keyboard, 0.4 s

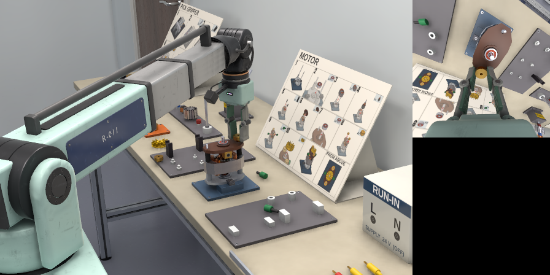R 44 599 1589, 0 100 0, -77 0 64, 23. Base. Camera 729, -2 36 93, 100 6 0

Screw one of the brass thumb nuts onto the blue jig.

> e46 x23
